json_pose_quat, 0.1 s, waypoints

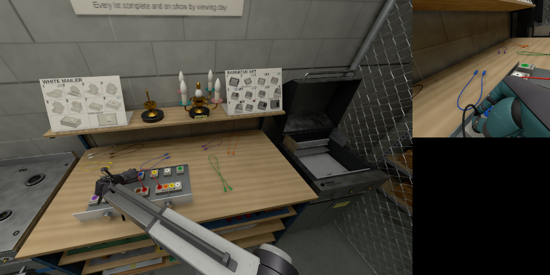R 734 475 71, 67 21 -71, 31 -95 1, 0, tips 16 44 122, 16 65 123, 7 33 72, -8 29 64, -17 30 57. Base. Camera 38 153 825, 77 -18 -61, -23 -97 0
{"arm": {"position": [0.734, 0.475, 0.071], "rotation": [0.053, -0.913, -0.147, -0.378], "gripper": 0.000, "thumb": [0.016, 0.044, 0.122], "index": [0.016, 0.065, 0.123], "middle": [0.007, 0.033, 0.072], "ring": [-0.008, 0.029, 0.064], "little": [-0.017, 0.030, 0.057]}, "base": [0.000, 0.000, 0.000]}

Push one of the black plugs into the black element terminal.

{"arm": {"position": [0.734, 0.476, 0.069], "rotation": [0.055, -0.914, -0.147, -0.374], "thumb": [0.017, 0.060, 0.115], "index": [0.018, 0.052, 0.120], "middle": [0.007, 0.032, 0.069], "ring": [-0.008, 0.029, 0.063], "little": [-0.016, 0.030, 0.057]}}
